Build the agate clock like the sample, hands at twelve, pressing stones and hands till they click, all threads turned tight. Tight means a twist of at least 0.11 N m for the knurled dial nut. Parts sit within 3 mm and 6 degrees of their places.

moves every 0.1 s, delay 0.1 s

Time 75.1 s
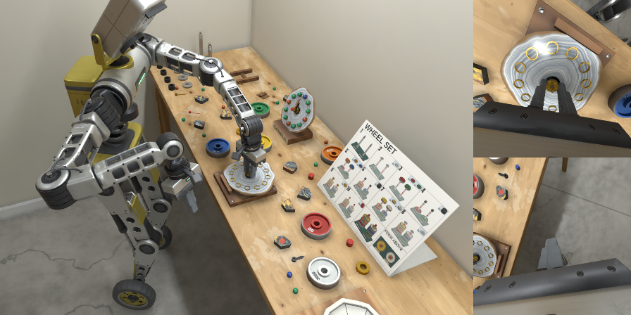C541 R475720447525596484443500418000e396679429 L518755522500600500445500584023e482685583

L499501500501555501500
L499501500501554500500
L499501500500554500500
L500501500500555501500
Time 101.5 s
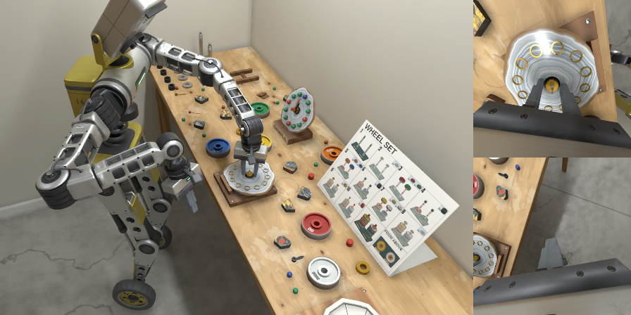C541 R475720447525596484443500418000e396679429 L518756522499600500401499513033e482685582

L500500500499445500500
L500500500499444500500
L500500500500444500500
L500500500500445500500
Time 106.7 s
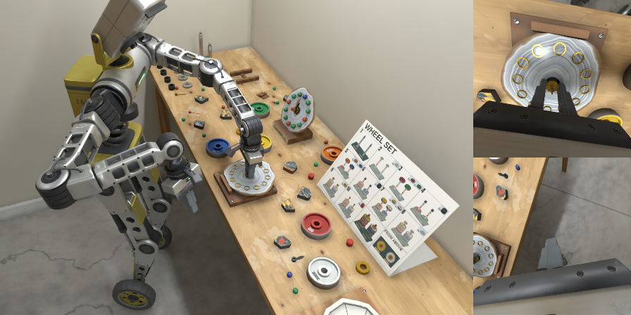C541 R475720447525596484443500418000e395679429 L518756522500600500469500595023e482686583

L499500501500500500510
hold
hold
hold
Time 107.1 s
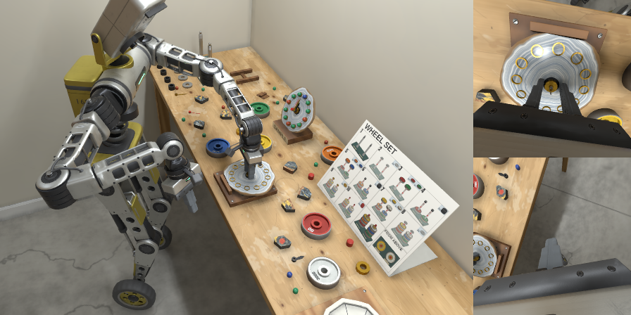C541 R475720447525596484443500418000e395679429 L518756522500600500469500595033e482686583

L500500500500489500500
L500500500500468500500
L500500500500452500500
L500499500500447500500
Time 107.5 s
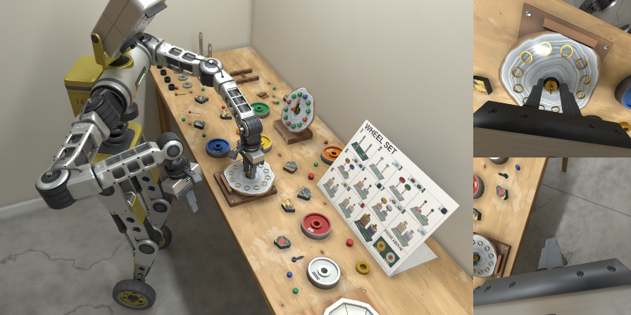C541 R475720447525596484443500418000e395679429 L518756522500600500442500582033e482686583

L501499500500447500500
L501500500500447500500
L500501500500447500500
L499500500500447499500
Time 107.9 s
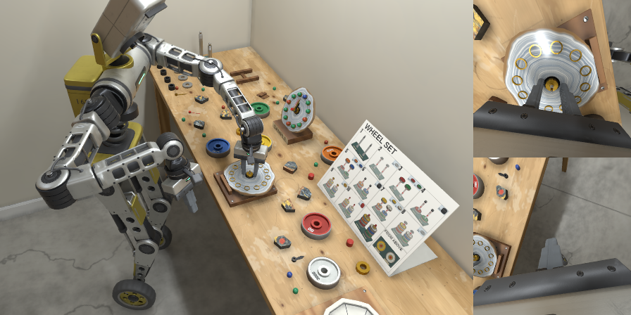C541 R475720447525596484443500418000e395679429 L518756522499600500402499517033e482686583

L500500500500447499500
L500500500500447500500
L500500500500447500500
L500500500500447500500e500495498
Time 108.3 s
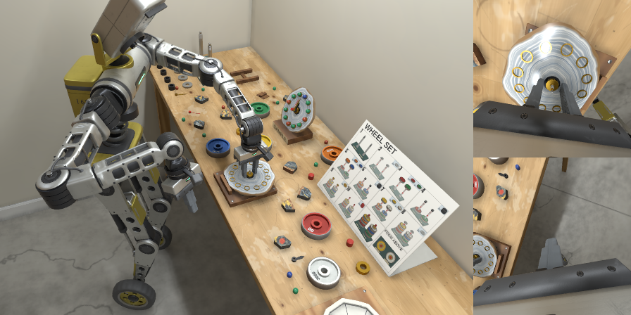C541 R475720447525596484443500418000e395679429 L518756522500600500418500443033e482685583

L500500500500447499500
L500500500500447499500
R506503498499500499525 L500493500500458500500
R517508495498500498500 L500482501500479500500
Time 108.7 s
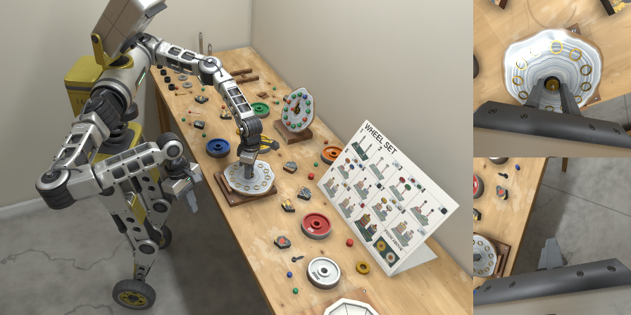C541 R475720447525595483443500418000e395679429 L518755522500600500479500402033e482684583

R529513492498500497500 L500475509
R539518489497500495500 L499474524500500498500
R545521487496500494500 L498478539499500496500
R548522486496500494500 L496484547499500495500
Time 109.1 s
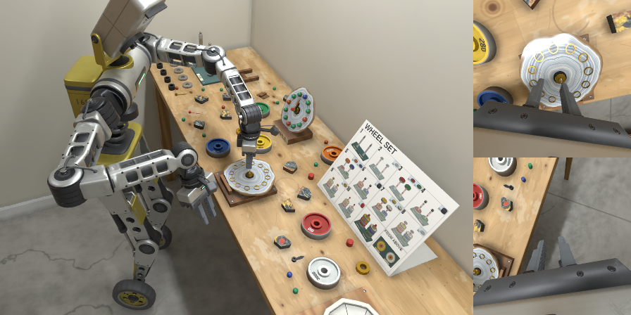C541 R488726443530593480443500418025e403676428 L518745529502600500490500401033e485677590

R549522486496500494500e536492505 L496488551500500496500
R549522486496500494500e538492507 L496490551500500496500
R549521486495500493500 L496490551500500496500
R548522486495500493500 L496489552500501495500
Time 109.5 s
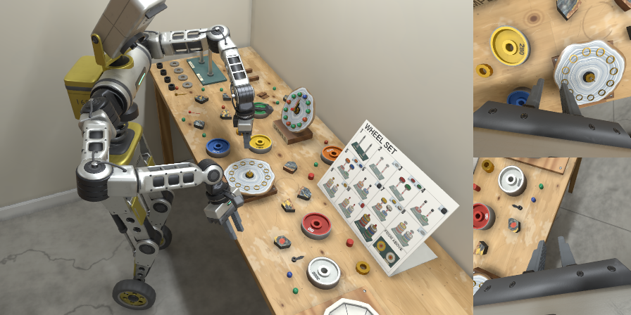C541 R509736437537589475443500418025e419673430 L516740550510600499490500400033e488668614

R548522486496500493500 L496489552500501495500
R549522486496500493500 L496489551500500496500
R547522486496500494500 L496489551500500496500
R543523487496500494500 L496489551500500495500
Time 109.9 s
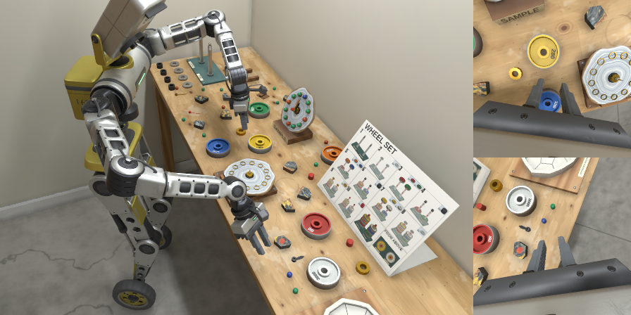C541 R529745431545584469443500418025e435675436 L514735572517599498490500401033e484663637

R533523491497500495500 L496489551500500495500
R519521495e519511514 L496489551500500496500e469496546
R508515497e510506508 L496490550500500496500e467499542
R503507498 L496490547500500496500e465502539
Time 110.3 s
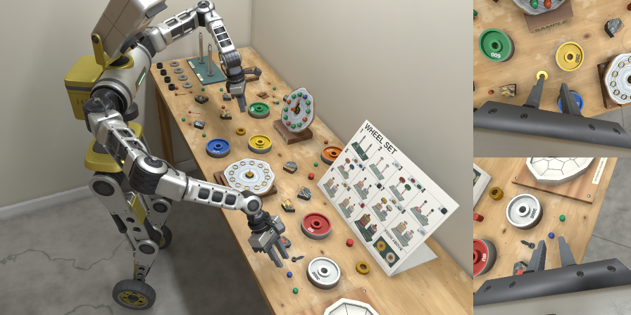C541 R541755428549581467443500418025e448681443 L513730594524597497489500401033e472661657

L496492540500500497500
L498493529500500497500
L499496517
L500499507
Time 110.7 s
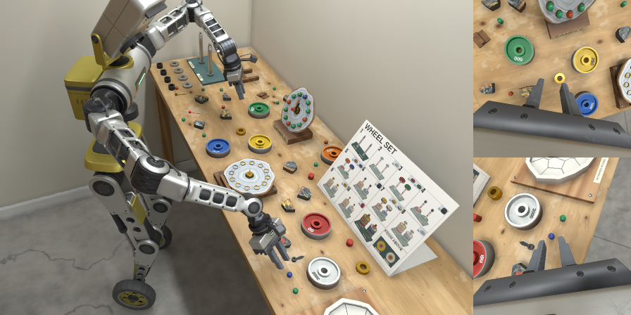C541 R541756428549580466443500418025e449682444 L512727609529596497489500401033e459663671

R500500500 L500500502
hold
hold
R504506499
R508513498
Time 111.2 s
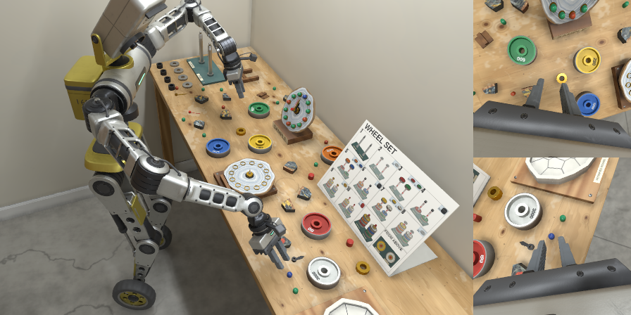C541 R541756428549580466443500418025e449682444 L512727610529596497489500401033e458664672

R511518496
R511518494
R510515495
R507511496
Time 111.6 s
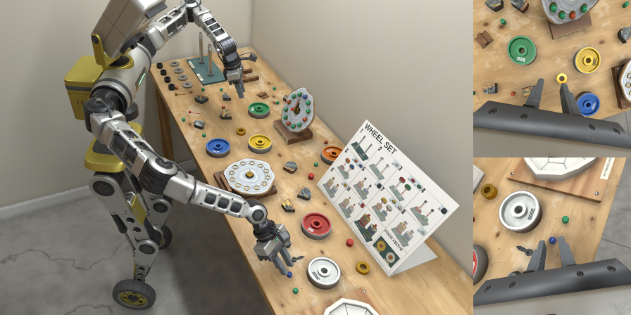C541 R545762426549581467443500418025e453687449 L512727610529596497489500401033e458664672

R504506498
hold
hold
R500500500500500499475
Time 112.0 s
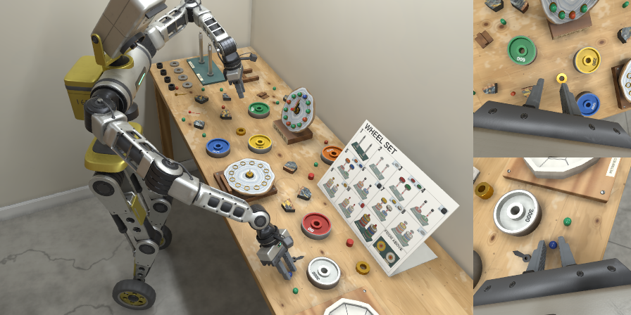C541 R547765425549581467443500418025e456690452 L512727610529596497489500401033e458664672

hold
R500500499500500500500
hold
hold
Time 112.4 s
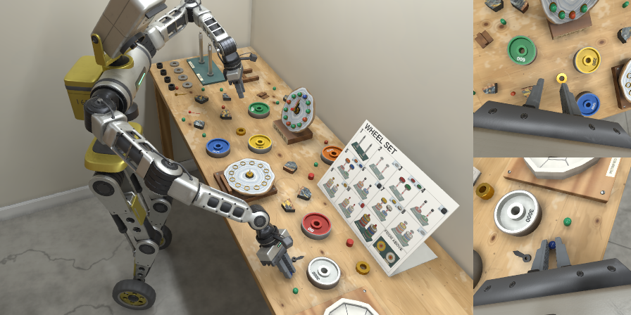C541 R547765425549580466443501418014e456690452 L512727610529596497489500401033e458664672

hold
R494490505 L493504510500499500492
R488480511 L486508521
R484474520 L478512532
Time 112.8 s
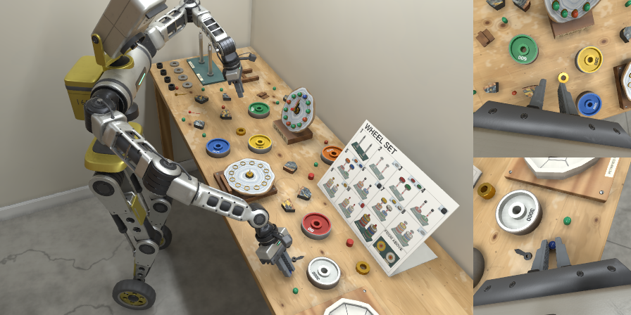C541 R546763426549580466443500418014e455689450 L510728613529596497490500400025e457664674

R485476531500499500500 L474514537500499500500
R489483543500498500500e493483493 L472516541500498500500
R493490550500498501500e501488501 L471516542
R496493554500498501500e507493506 L471516543500499500500
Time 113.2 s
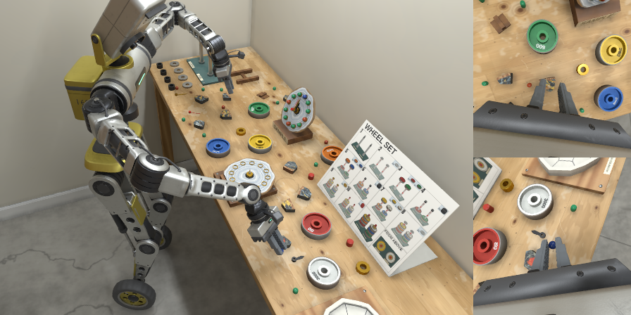C541 R540754441550580467445501417014e449680444 L499734629529596498492500400025e439673684

R496493555500497500500e510495508 L471517543500498500500
R496493555500497500500e512496510 L470517542
R496493554500498500500e513495513 L471516543501498500500
R496493554500498500500e516495516 L471516543
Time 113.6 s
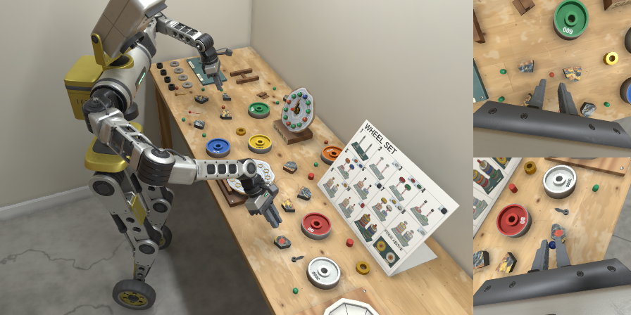C541 R539751464551580469448500415014e453678447 L487741647530595498494500400025e413684688

R496494554500497500500 L471517543500498501500
R496493554500497500500 L471516543e453513484
R495494554500497501500 L472516542500499500500e458509483
R495493554 L473516540500499500500e463507483
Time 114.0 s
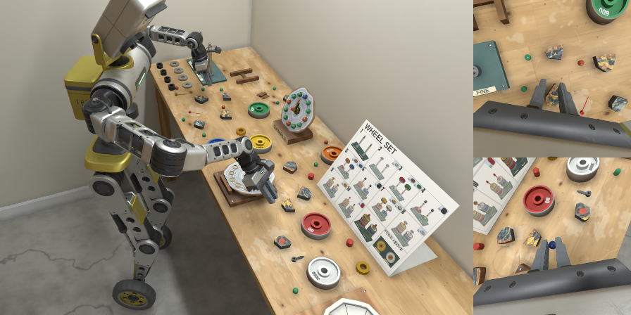C541 R537748487553580471451500413014e460676455 L475748666529596498496500400025e390691683

R496493554501498500500 L475514537501498500500e472504485
R496493554501497500500 L480511529e481501489
R495494553500497500500 L486508520e488500493
R496495551500498500500 L493504511e496500497
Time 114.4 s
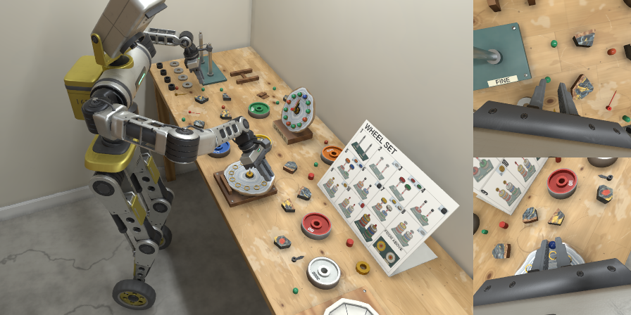C541 R535745510553580473455500411014e468675467 L465753680530596500498500400025e378693677

R497499546500498500500 Le499501499
R498507533
R499512517500499500500
R499510506
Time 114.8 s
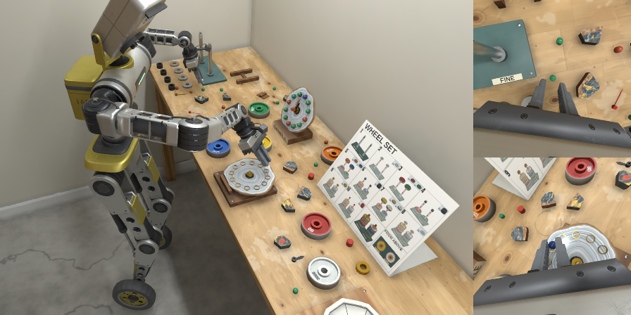C541 R534746527554580474456500410014e474677480 L464754682530596500498500400025e376693676

hold
hold
hold
R502508500 L501508499
R504516501 L502517498
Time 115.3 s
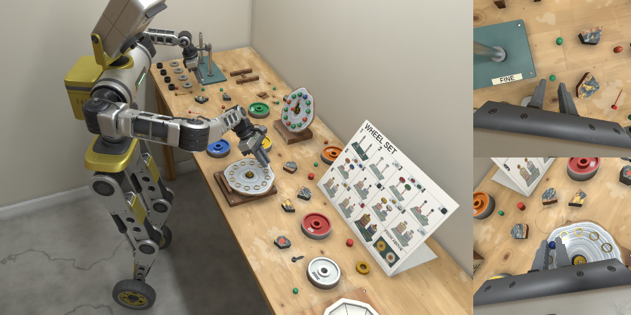C541 R534748528554580474457500410014e474678481 L464754682530596500498500400025e376693676

R503518501 L504522498
R501513501 L506521499
R499507500 L505518500e508505503
R500503500500500500510 L504514500e506505502
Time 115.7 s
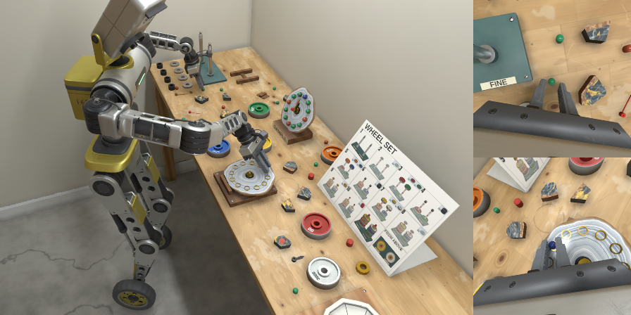C541 R535754528554580474457500410014e475682483 L466762681529596500498500400025e379694677

R500501499500500500507 L502508500e504503501
hold
hold
R500499500 L500500500500500500475
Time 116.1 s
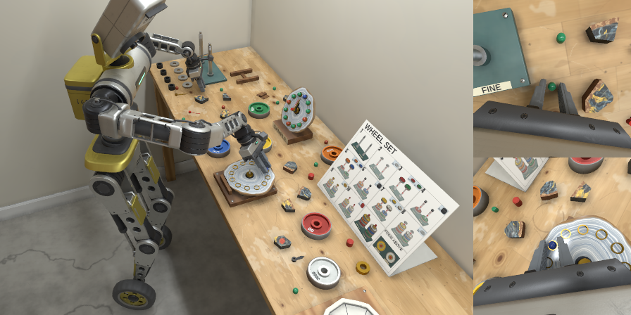C541 R535754528554580474457500410021e475682483 L467766681529596500498500400025e381695678

R500493500 L500500500
R501487500
R502489499
R502496499500500500479
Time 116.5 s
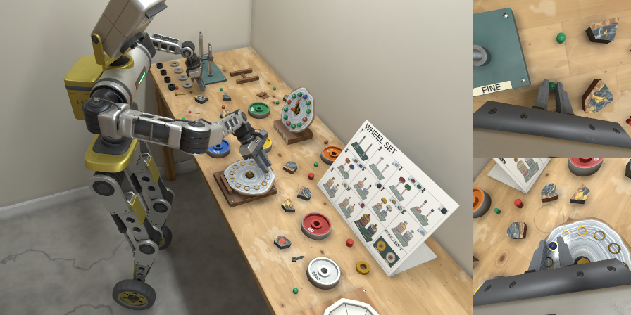C541 R535752528554580474457500410021e474681482 L467766681529596500498500400014e381695678

R502500500
R501502500
R500505501
R500507500
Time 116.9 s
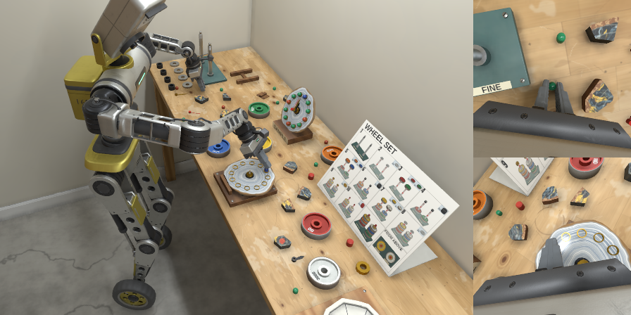C541 R536751528554580474457500410000e474681482 L467766681529596500498500400014e381695678

R500508500
R500511500
hold
hold
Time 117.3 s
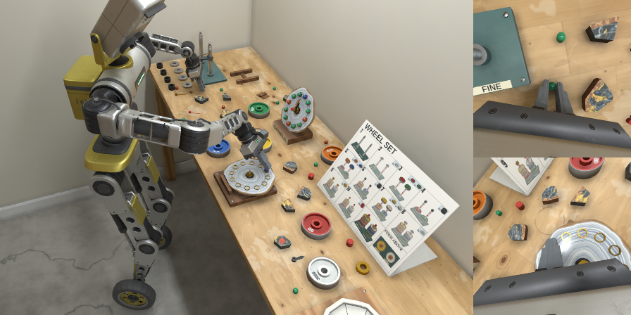C541 R536752528555579474457500410000e475682483 L466766681530596500498500400014e381695678

hold
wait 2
L503500500
hold
hold
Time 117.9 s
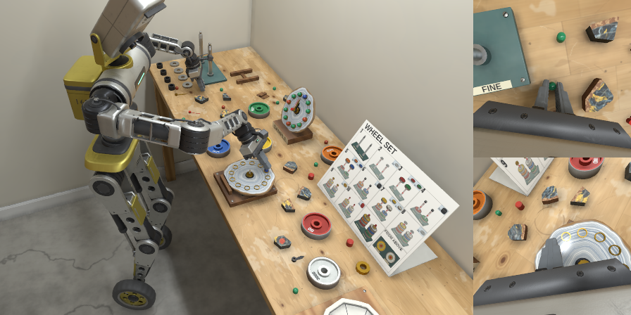C541 R536752528555579474457500410000e475682483 L467766681530595500498501400014e381695678

hold
R500497500 L498488499
R498485498501499502500 L495477496
R490474487501497503500e493479479 L498475482e493497497
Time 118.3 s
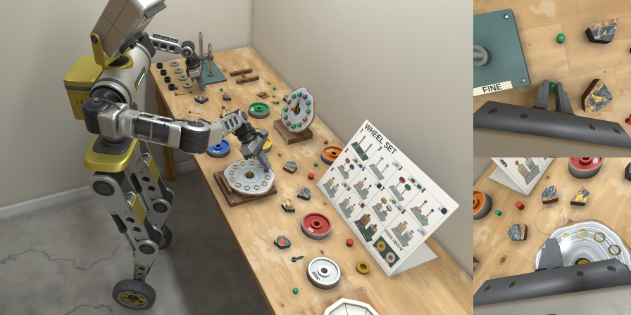C541 R536752528554580474457500410000e475681483 L467764681530596500498500400014e380695678

R479471477502495505500 L504480466500501500500e502500501
R472476467502493508500 L511488454500502500500e513500507
R468482463503491509500 L515495448e523499512
R466485461503490509500 L516497447499502500500
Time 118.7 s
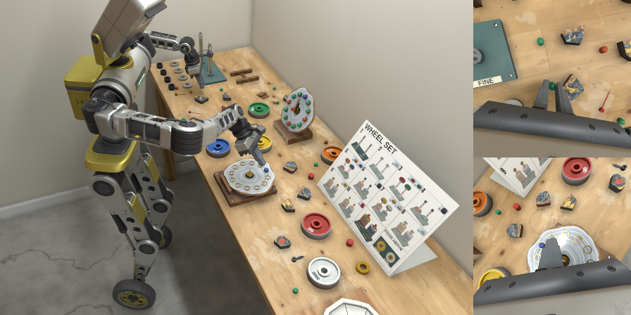C541 R528741519550584479463499407000e469672469 L468756668529596500497501400014e381694678

R466484461502491509500 L516497448500503500500e544485520
R465484461502491509500 L515497448e557473522
R466484461502491510500 L515498447499502500500e569469517
R467485461502491509500 L516497447499502500500e576474509
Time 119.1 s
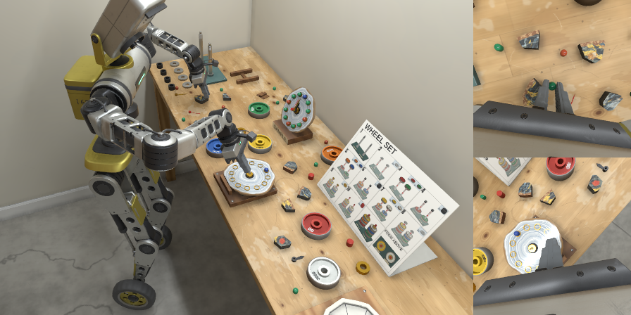C541 R514734503542590489476499403000e454667449 L474755646529596499493501400014e400688686

R469486465502491508500 L516497446499502500500e580482499
R475490473502493507500 L516497446
R483493481501496505500 L516498446499502500500
R492496490500498503500 L516498447499502500500e573497471
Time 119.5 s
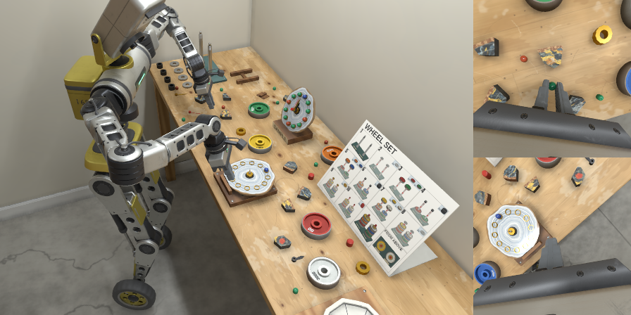C541 R501728489532595497488500401000e436667437 L481753623529596498491501400014e434679686

L516497447500502500500
L515497447500502500500
L516497447500502499500
L515497447499502500500
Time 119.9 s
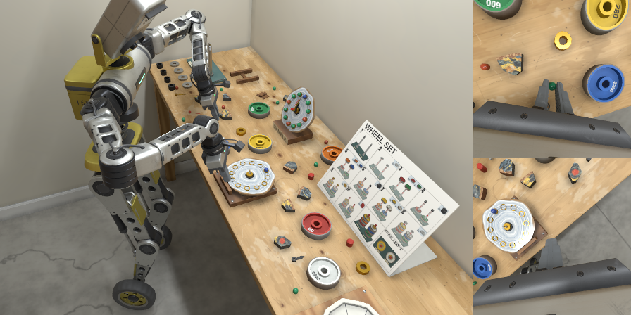C541 R499727486529596497490500400000e433668436 L486752603529596497488501401014e463677670

L515497447499503500500e539499451
L515497447e533497448
L516497447500502499500
L516497447500502500500
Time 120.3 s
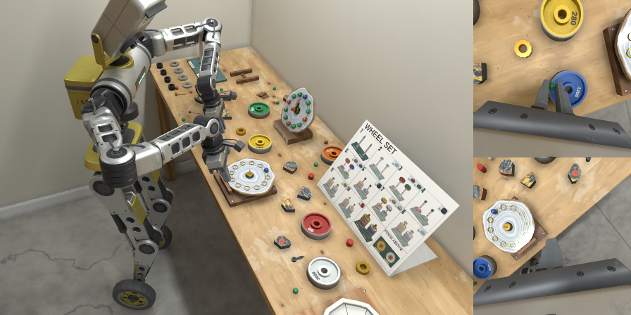C541 R499727486529596497490500400000e433667436 L493751578529596496485500401014e480677649

L515497448500503500500
L515497448
L515497448499502499500
L514498451499502500500e506500455
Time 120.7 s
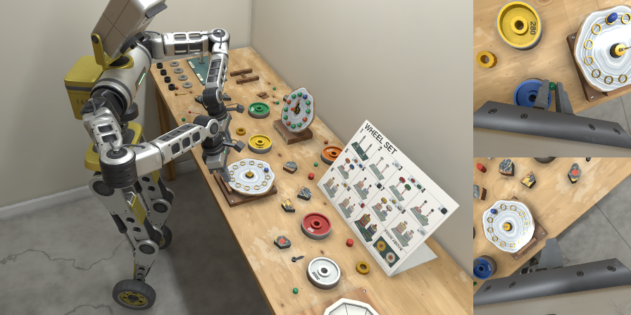C541 R499727486529596497490500400000e433667436 L500750555529596495482501402014e488679628

L513498456500502500500e502500459
L511497465500502499500
L508498474
L505500486
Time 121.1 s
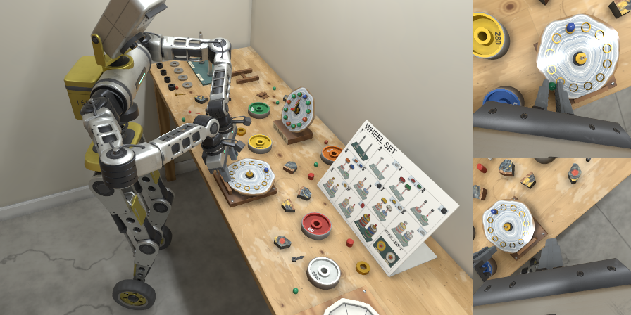C541 R499727486529596497490500400000e433667436 L505749536528596495479501402014e489679610

hold
hold
hold
hold
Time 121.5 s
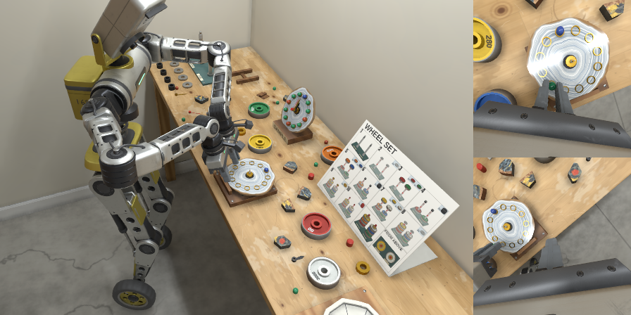C541 R499727486529596497490500400000e433667436 L506749533529596494479500402014e489680606

hold
L499500501
hold
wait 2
L499507499
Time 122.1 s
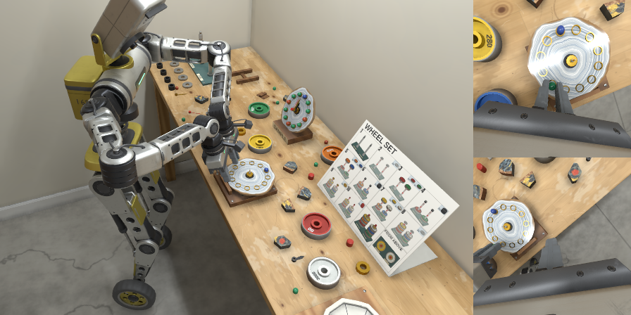C541 R499727486529596497490500400000e433667436 L506749533529596494479500402014e489680607

L498514498
L498516498
L499512499
L500507500
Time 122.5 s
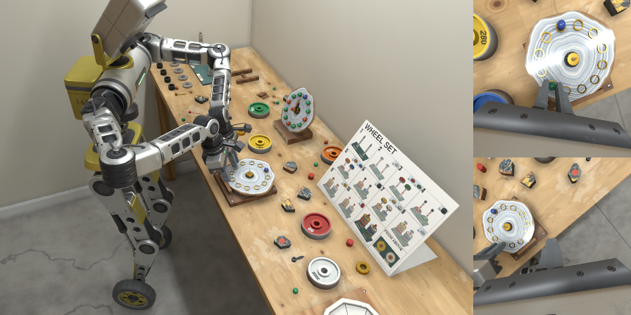C541 R499727486529596497490500400000e433667436 L505753533529596494479500402014e488683606

L500503500500500500510
L500501500500500500507
L500499500
L500493500
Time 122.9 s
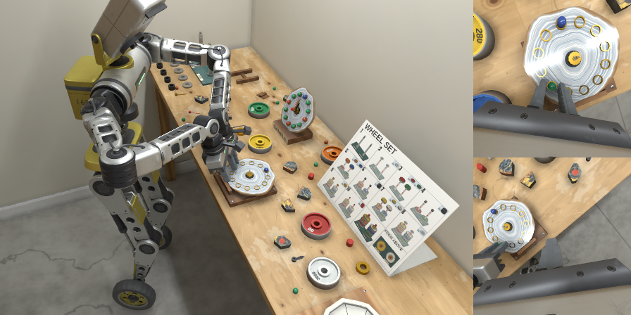C541 R499727486529596497490500400000e433667436 L505755533529596494479500402022e488684605

L501487500
L503489500
L505495500500500500479
L504500499
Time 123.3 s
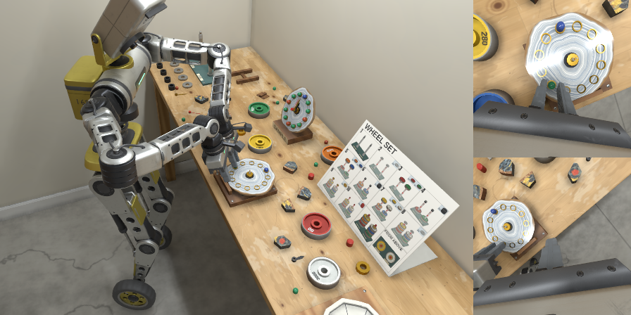C541 R499727486529596497490500400000e433667436 L506752533529596494479500402021e488682606

L502502499
L500505500
L499507500
L500508500
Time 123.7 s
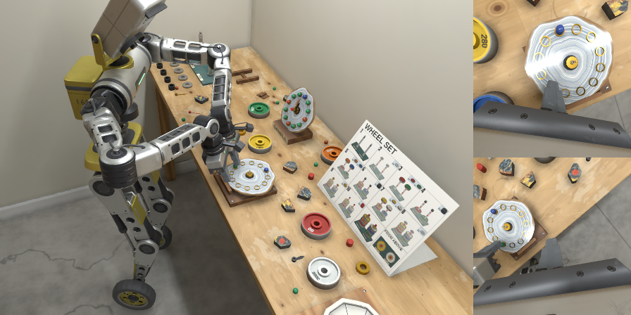C541 R499727486529596497490500400000e433667436 L507752532529596494479500402000e488682606

L500510500
hold
L500510500
hold
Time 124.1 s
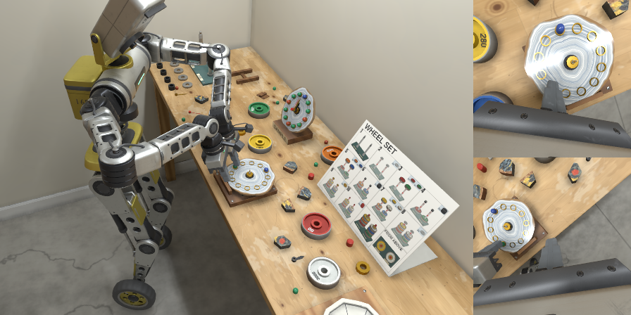C541 R498727486530595497490500400000e433667436 L507753532530595494479500402000e488683605

hold
L500497500
L501486504500500501525
L507480517500499500500
L511483533500497499500
L516493545500496498500
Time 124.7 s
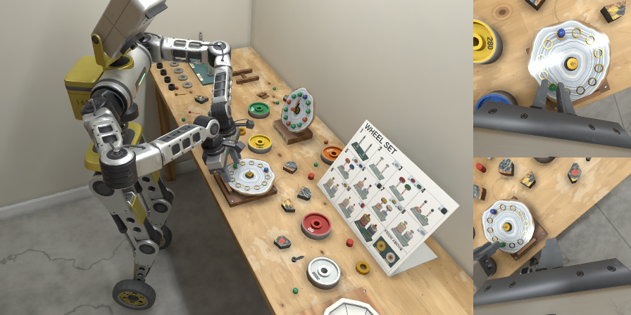C541 R499727486529596497490500400000e433667436 L508748535529596494479500402025e489680609

L518500550500496497500e496493546
L518504552500496498500e494495544
L518504551500496498500e491498545
L518505552500496498500e489500541
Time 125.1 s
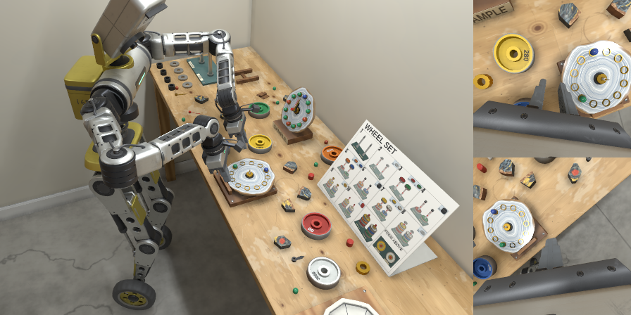C541 R499727486529596497490500400000e433667436 L515747555532595496485501401025e488677627

L517505552500496498500e486499541
L518504551500496498500
L518504551500496498500
L518504551500496498500
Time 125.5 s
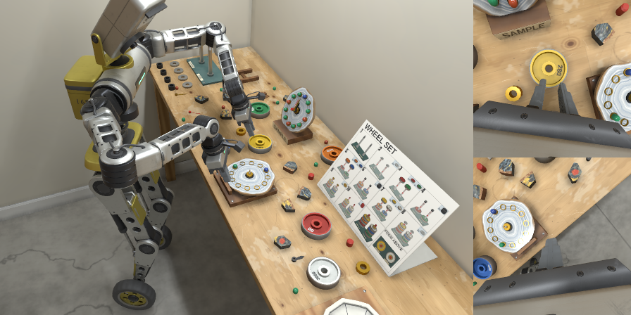C541 R499727486529596497490500400000e433667436 L523749577535593497491501400025e482677645

L518505552500496498500
L518504552501496498500e481500528
L518504551501495498500e482499524
L518504551500495497500e482500522
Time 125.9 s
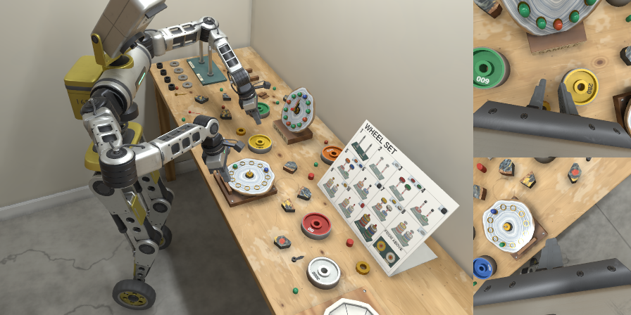C541 R499727486529596497490500400000e433667436 L531751600538592500497501400025e474678658

L518504552500496497500e482501520
L518504552500496498500
L518504551500496498500
L517504551500496498500
